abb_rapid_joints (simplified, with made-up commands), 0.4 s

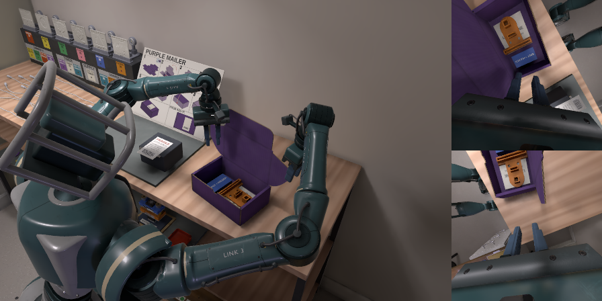R joints 108 42 -82 73 -74 108 -54, 520 -252 1084, 0 18 -98, 100 0 0, 23. L joints 107 18 -84 75 -73 101 -67, 495 43 1056, -2 -10 -99, -79 61 -5, 22. Torso joints 314. Base. Camera -134 -613 1726, 57 54 -61, 70 -71 2
T_ROB_R: MoveAbsJ [108.0,42.1,-81.6,72.7,-73.5,107.7,-53.8], v10, fine, tool0;
T_ROB_R: g_MoveTo 23.0;
T_ROB_L: MoveAbsJ [107.1,17.6,-83.7,74.9,-72.9,100.5,-67.1], v10, fine, tool0;
T_ROB_L: g_MoveTo 22.0;
Set_torso [314.5];
Set_base [0.0,0.0,0.0];

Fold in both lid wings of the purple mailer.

T_ROB_R: MoveAbsJ [108.0,40.0,-81.8,70.4,-73.9,107.5,-54.0], v30, fine, tool0;
T_ROB_L: MoveAbsJ [110.0,23.1,-83.0,76.1,-70.1,102.7,-52.7], v150, fine, tool0;
Set_base [0.0,-0.2,0.0];
